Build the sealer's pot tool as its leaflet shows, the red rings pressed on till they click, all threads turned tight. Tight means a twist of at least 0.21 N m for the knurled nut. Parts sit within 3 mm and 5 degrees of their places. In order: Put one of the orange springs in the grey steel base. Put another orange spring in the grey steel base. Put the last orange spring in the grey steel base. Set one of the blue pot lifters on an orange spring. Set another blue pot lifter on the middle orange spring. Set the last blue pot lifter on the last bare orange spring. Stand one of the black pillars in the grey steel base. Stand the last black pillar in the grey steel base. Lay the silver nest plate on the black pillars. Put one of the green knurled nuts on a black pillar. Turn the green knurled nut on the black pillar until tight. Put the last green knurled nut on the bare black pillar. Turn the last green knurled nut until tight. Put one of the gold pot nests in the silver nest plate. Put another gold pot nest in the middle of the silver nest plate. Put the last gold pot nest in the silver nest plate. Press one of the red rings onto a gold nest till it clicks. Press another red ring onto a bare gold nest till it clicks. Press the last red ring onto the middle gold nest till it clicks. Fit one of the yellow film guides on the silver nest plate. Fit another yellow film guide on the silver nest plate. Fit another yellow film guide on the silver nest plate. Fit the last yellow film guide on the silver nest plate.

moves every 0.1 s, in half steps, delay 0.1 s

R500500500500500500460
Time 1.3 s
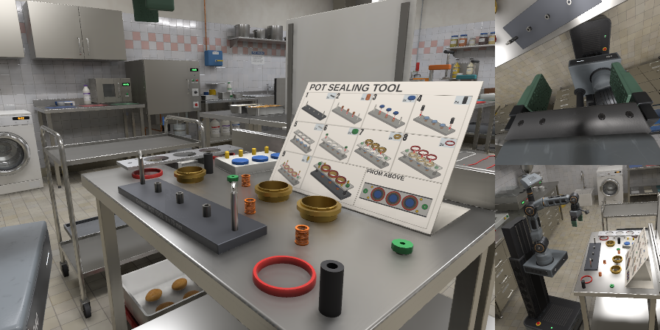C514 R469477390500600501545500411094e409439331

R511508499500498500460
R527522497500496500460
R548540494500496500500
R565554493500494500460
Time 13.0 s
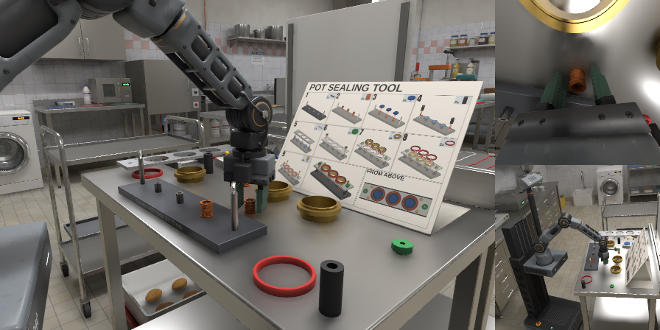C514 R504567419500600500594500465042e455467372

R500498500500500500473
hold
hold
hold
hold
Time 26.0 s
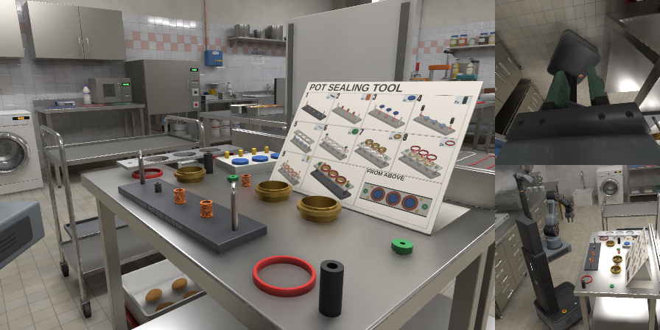C514 R325545479500600500577500564031e358447418

B519499416
B519499413
B519499411
B519499411
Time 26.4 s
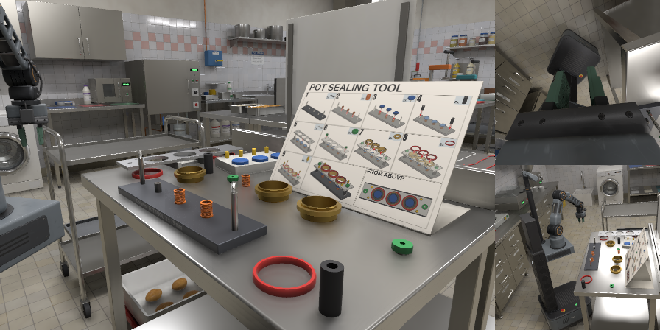C514 R354545494500600500590500543031e371447427

B519499413
B519499415
B518499418
B517499421
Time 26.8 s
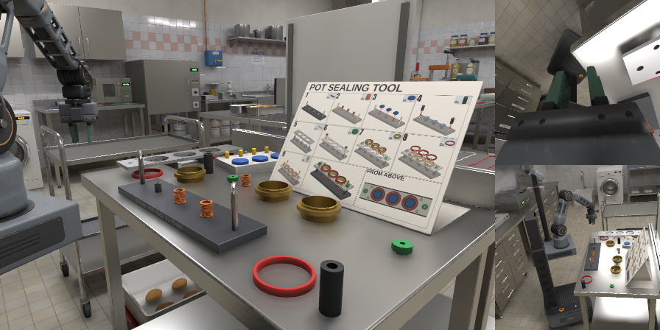C514 R386545503500600500598500520031e386447433

B516499427
B515499433
B513499440
B511499448
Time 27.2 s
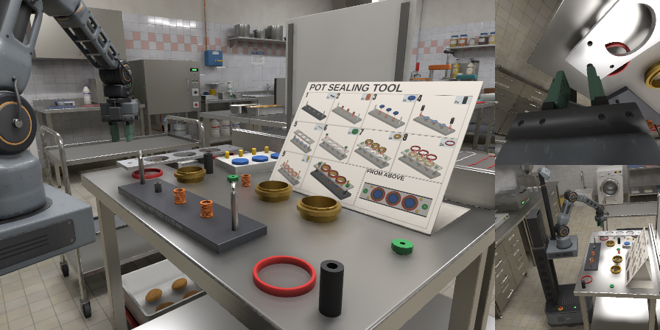C514 R410545504500600500600500502031e396447435

B510499457
R497500500 B508499465
B506499474
B504500483
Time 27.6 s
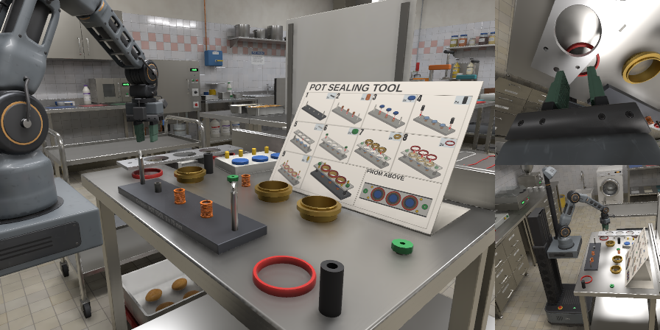C514 R428545501500600500599500489031e405447435

hold
R499500502
hold
hold
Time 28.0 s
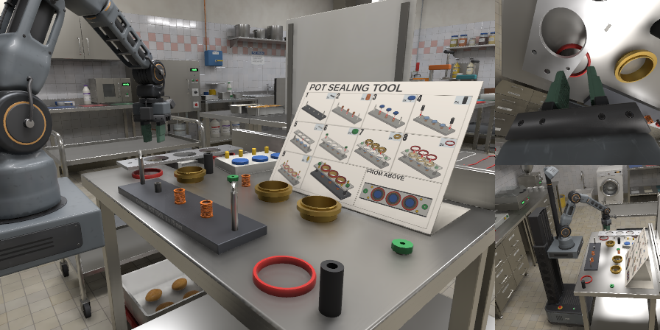C514 R432545500500600500599500486031e407447435

hold
R520498489497498500511 B500500500
R542496476497494500500
R567496465496492502500
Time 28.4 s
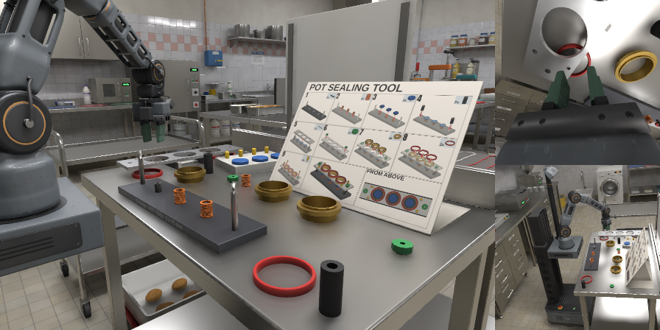C514 R435545499500600499599500487031e409447434

R583498456493490502500
R593500451492488501500
R596504448492486501500
R597508446490486499500
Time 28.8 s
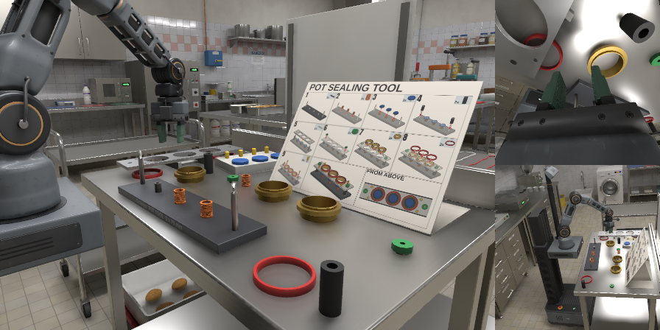C514 R452544490499600494600500495042e416449433

R598510448490488499500
R597516446490488499500
R596520448493488499500
R597524449491488498500
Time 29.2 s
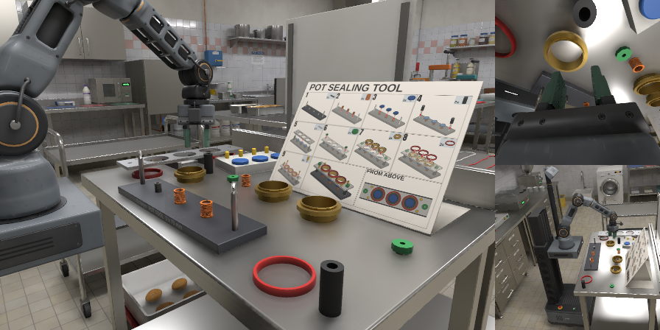C514 R473547479500599488600501504042e425453433

R597526449491488498500
R592532452491488498500
R585534454493488499500
R566530464494492498500
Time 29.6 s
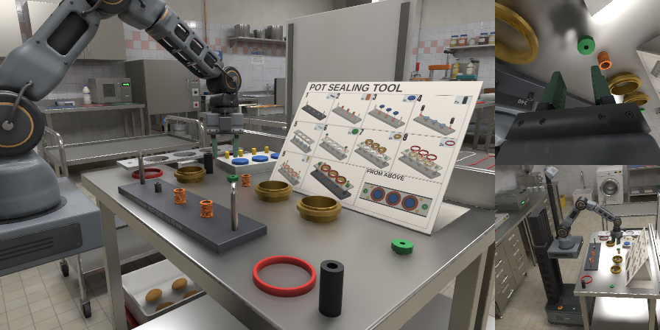C514 R490552470501598483599501512042e434458434

R547524477497494497500
R526514488497496497500
R512508495
R504502498
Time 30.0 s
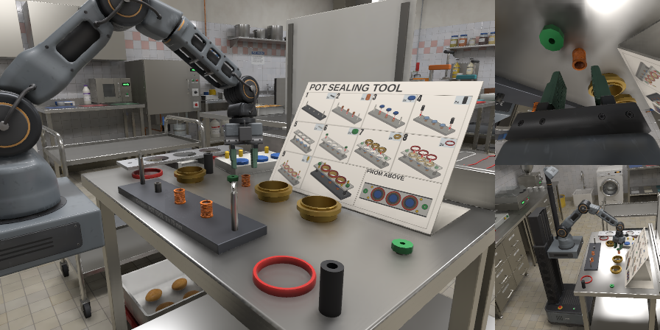C514 R501557465503598480599500517042e441463434

hold
hold
hold
R500520503
R500540506
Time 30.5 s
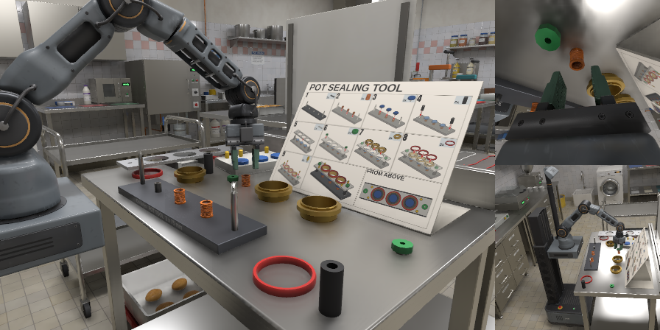C514 R502557464504598480599500517042e442464434

R500546506
R500536503
R500520500
hold
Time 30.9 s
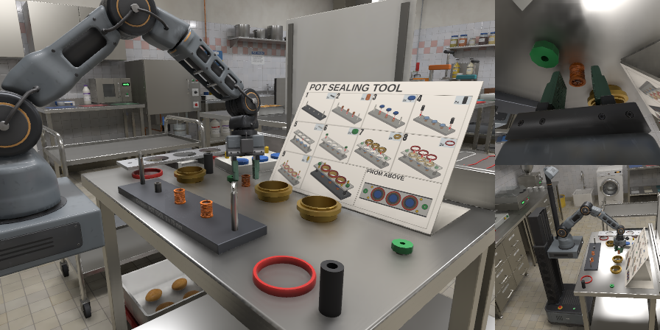C514 R502565465503598479599500517042e444467436

hold
R500500500500500500473
R500500500
hold
hold
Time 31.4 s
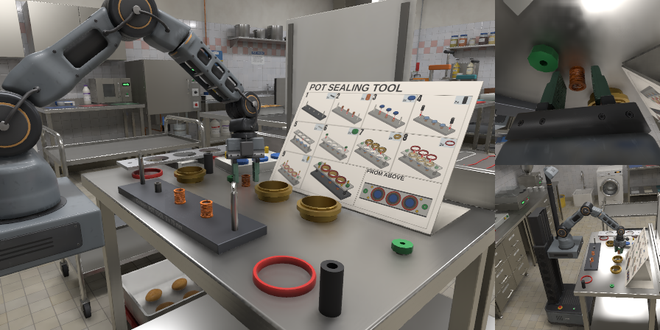C514 R502566465503598479599500517036e444467436

hold
hold
hold
hold
R500490500
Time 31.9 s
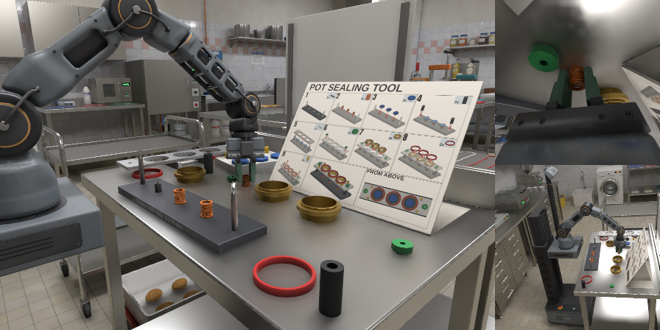C514 R502566465503598479599500517023e444467436

R498478499
R493464496
R482458490
R459460480
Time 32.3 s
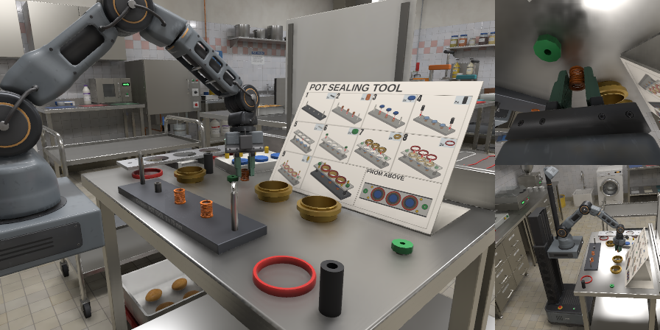C514 R500560464504598480599500517023e441463434

R437468469
R422472462
R413474457
R409476455
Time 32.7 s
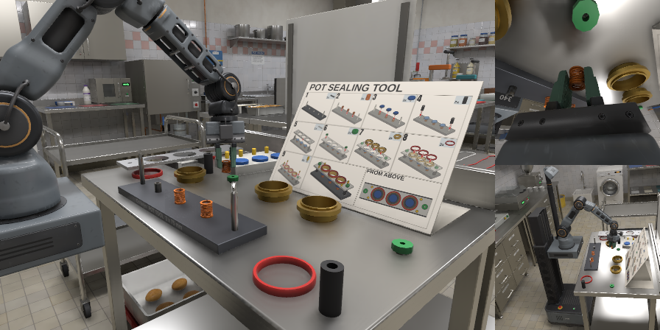C514 R485554457504598480599499517023e429452427

R407478454
R407484454
R407488454
R408492457
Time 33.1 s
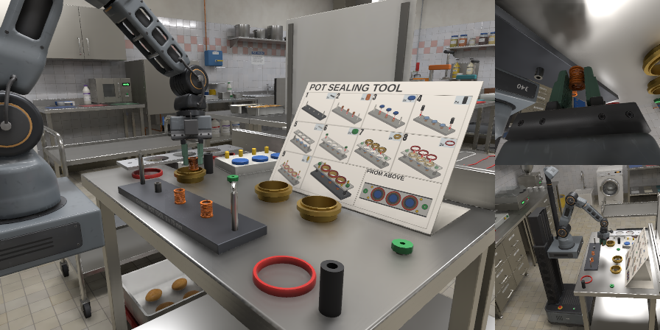C514 R466550447504598480599499517023e415444418

R413496459
R433500468
R454502476
R475502486
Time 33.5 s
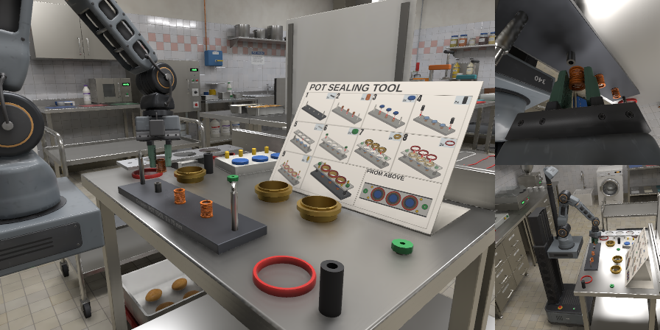C514 R451550439504598480599500517023e404440411

R487500494
hold
hold
hold
R502502501
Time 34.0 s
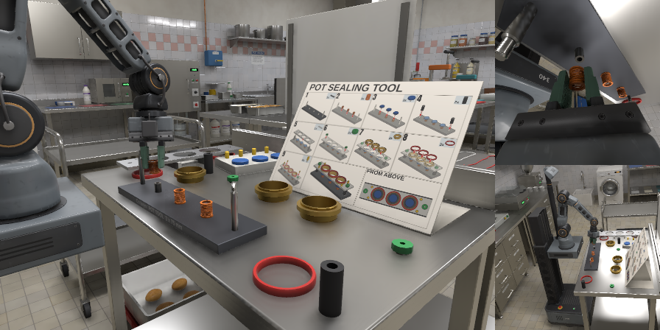C514 R449550439503598479599500516023e403440410

R504506501
R509508502
R509508502
R504508501
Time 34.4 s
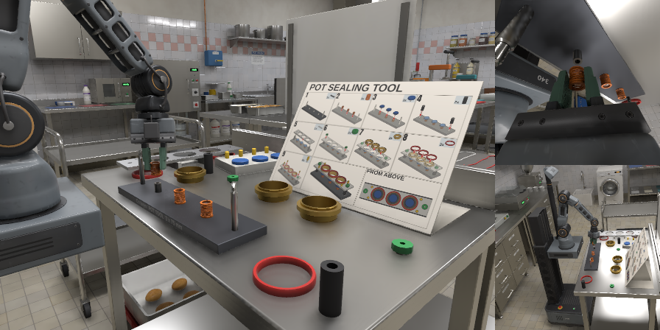C514 R451551439503598479599500516023e405441412

R500508500
R498508499
R500510500
R500510500
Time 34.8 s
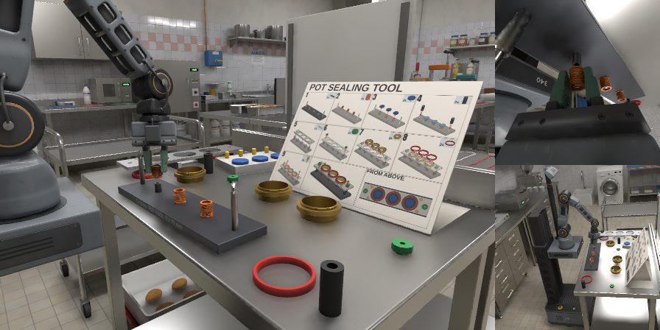C514 R451553439503598479599500517023e406441412

R500510500
R500510500
R500512500
R500512500
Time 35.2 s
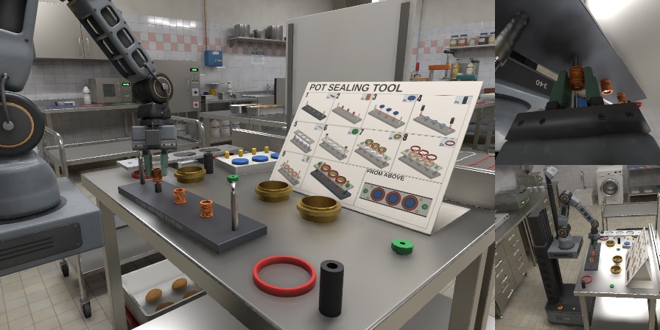C514 R451555439503598479599500516023e408441414

R500510500
R500510500
R500510500
R500510500
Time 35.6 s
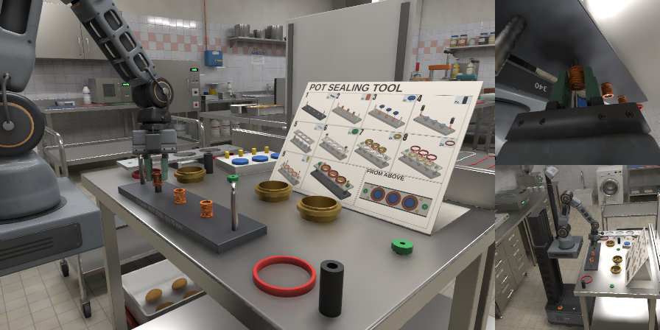C514 R451557439503598479599500516023e409442415

R500510500
R500512500
R501512498
R501510498
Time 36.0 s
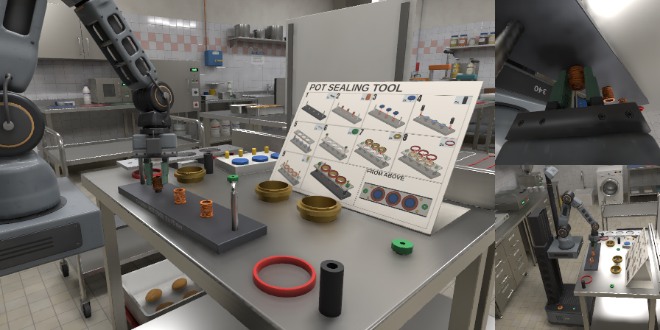C514 R451560439503598479599500516023e411442416

R500508500
R500506500
R500504500500500500510
R500502500500500500508
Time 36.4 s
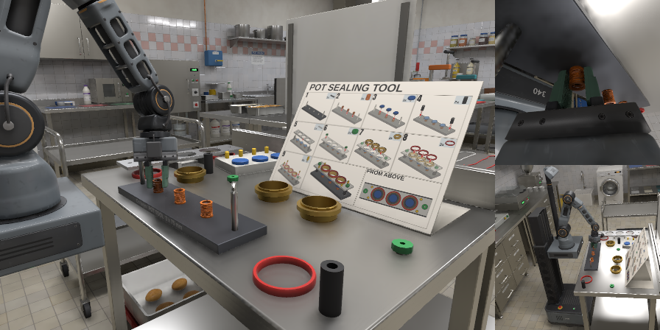C514 R451561439503598479599500516023e412443418

hold
hold
hold
hold
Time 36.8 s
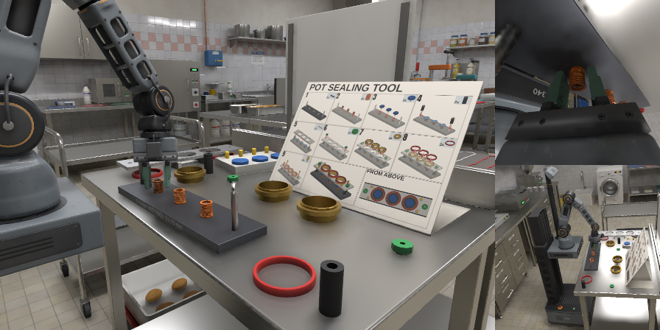C514 R451561439503598479599500516031e413443418

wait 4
R500492500
R500484500
R500472500
R502462501500500500537
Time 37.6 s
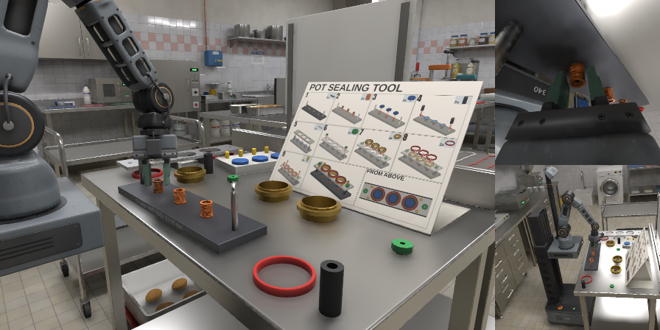C514 R451559439503598479599500517031e411442417

R509458511502504501500
R517462523503510500500
R536476544504518501500
R550488565506526500500
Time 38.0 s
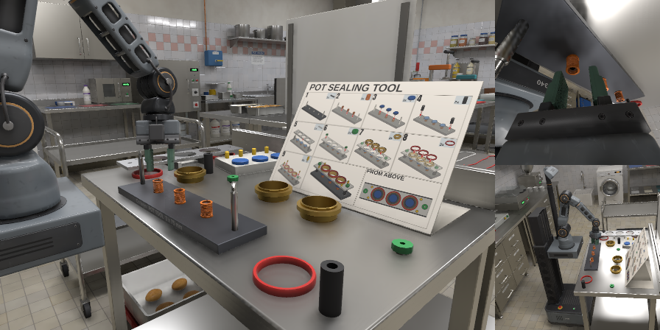C514 R455551444502598481600500510045e409442414

R562494578507532501500
R567494585508536499500
R568494586510536498500
R569496589510536498500
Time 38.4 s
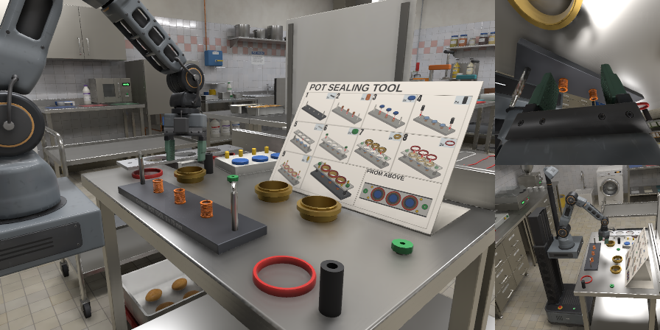C514 R466549459498599486599500488068e417445422

R569500589510536498500
R570504587508536497500
R570508587508536497500
R570512587510536495500
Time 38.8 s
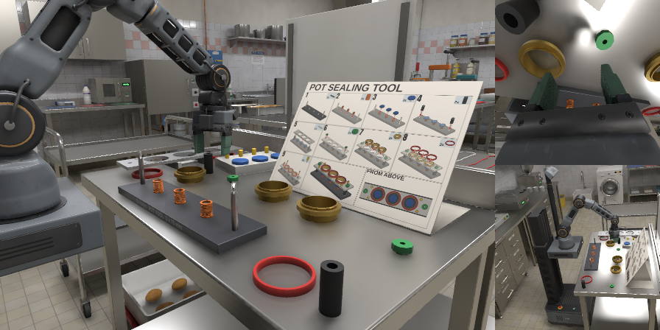C514 R482550480497600493591500459068e431456435

R568516583508536494500
R565518578508534494500
R551518563507526495500
R536516544504518495500
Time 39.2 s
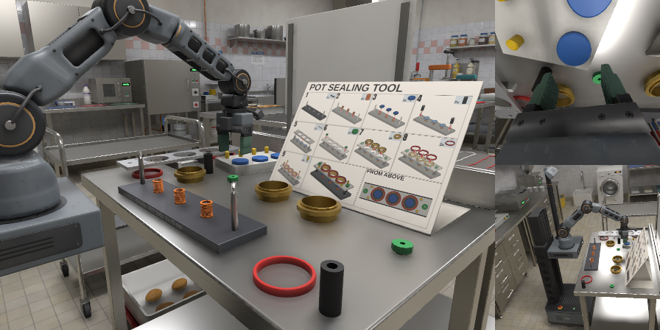C514 R494553495498600498580500440068e438466442

R519510524503510497500
R509504511
R505500504501502498500
hold
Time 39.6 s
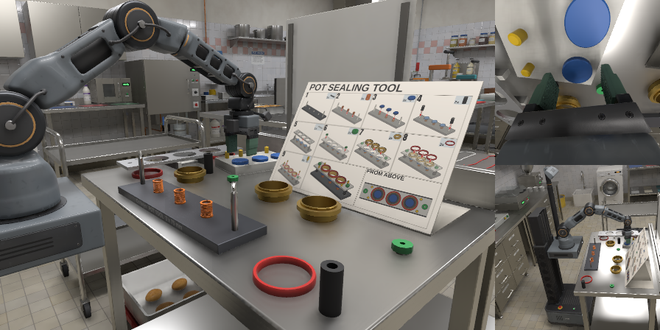C514 R498554500500600500576500435068e441472446

hold
hold
R499516502
R499532504
R499536504
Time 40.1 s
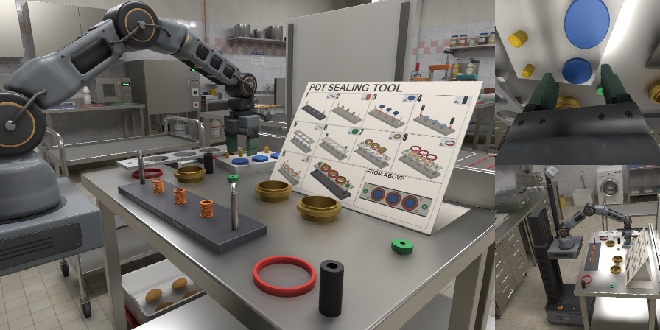C514 R498555500500600500576500435068e442473446

R500528503
R500516500
hold
hold
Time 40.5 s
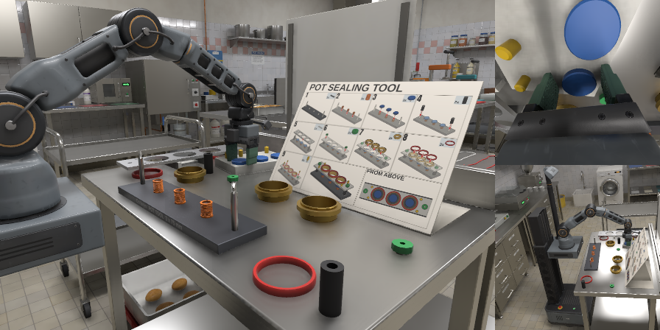C514 R498562501500600500576500435068e443475448

R500500500500500500475
hold
hold
hold
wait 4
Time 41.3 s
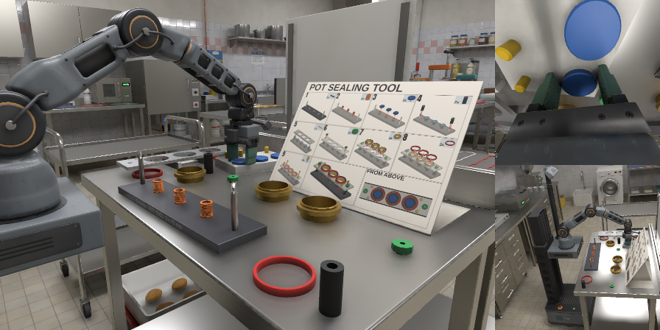C514 R498562501500600500576500435052e443475448

hold
hold
hold
R500500500500500500490
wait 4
R500490500
R500476500
R500458500
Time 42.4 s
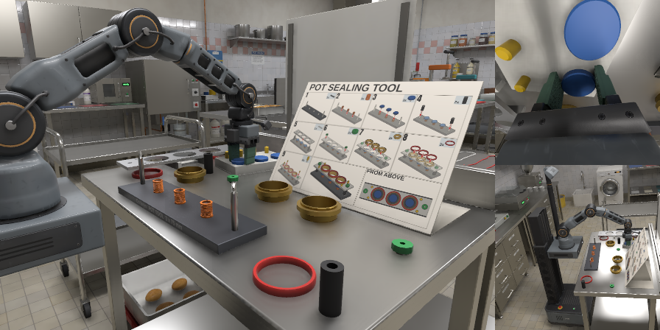C514 R498561501500600500576500435050e443475447

R500448497
R492450488
R481460476
R463476454
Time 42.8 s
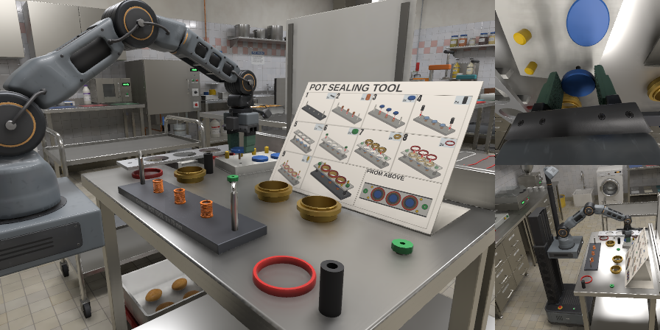C514 R497551500500600500576500435050e440471445

R449486437
R439488423
R435486417
R433488415
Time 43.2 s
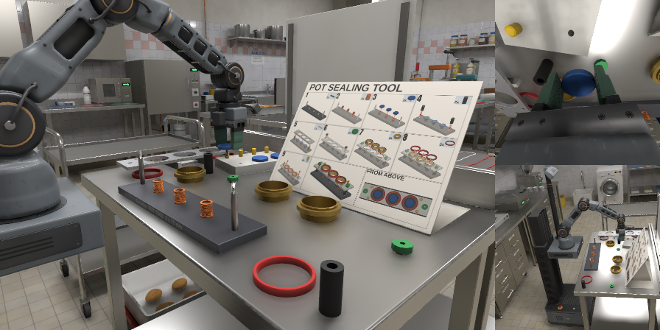C514 R486547485501600500576500435050e430455433

R433490415
R433494415
R433498415
R433502415
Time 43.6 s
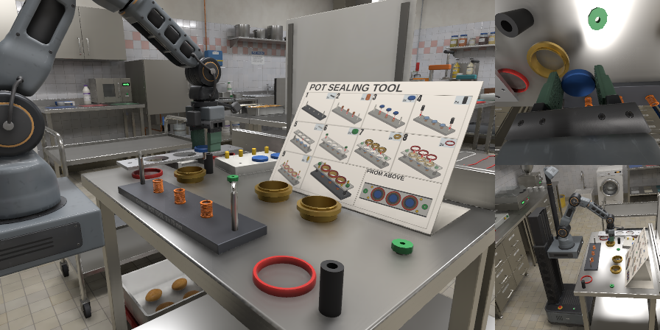C514 R472546467501600500576500435050e418445421

R432506417
R433510418
R439514423
R452514440
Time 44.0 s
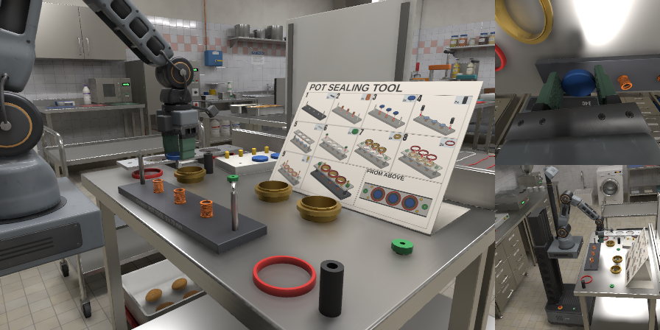C514 R458547449501600500576500435050e406441411

R467510458
R483506477
R492504488
hold
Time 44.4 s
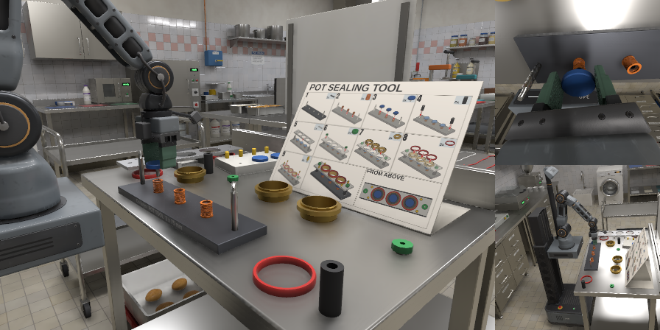C514 R452549442500600500576500435050e402440408

hold
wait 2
R500504500
R502508501
R500510500
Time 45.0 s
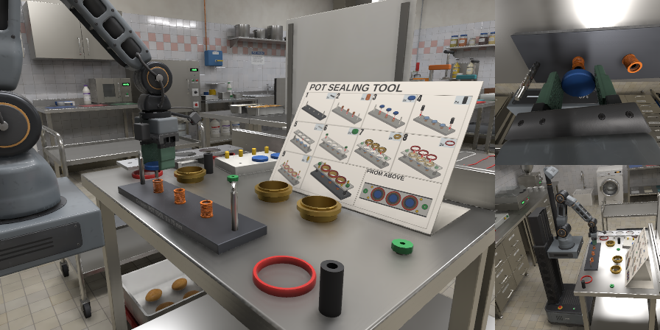C514 R452550441500600500576500435050e403440408

R500510500
R500510500
R500510500
R500510500
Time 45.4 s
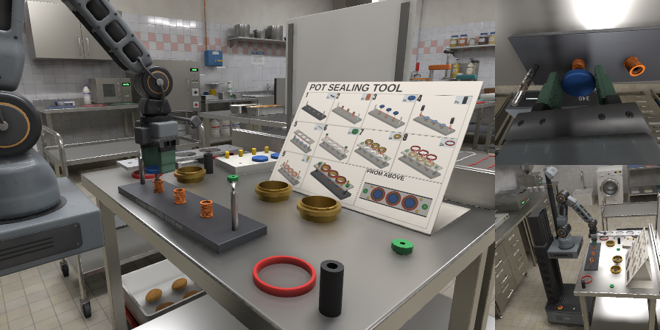C514 R452552441500600500576500435050e404440409

R500510500
R500510500
R500510500
R500508500
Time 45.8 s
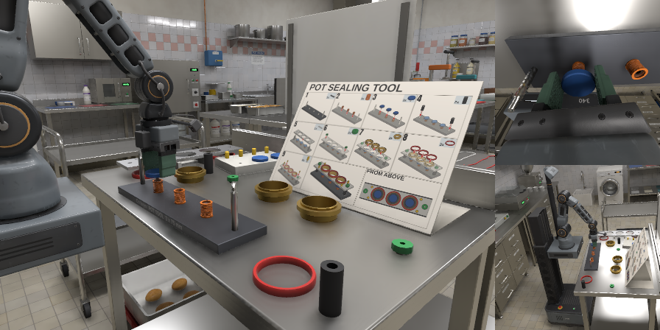C514 R452554441500600500576500435050e406441410

R500510500
R500510500
R500508500
R500506500
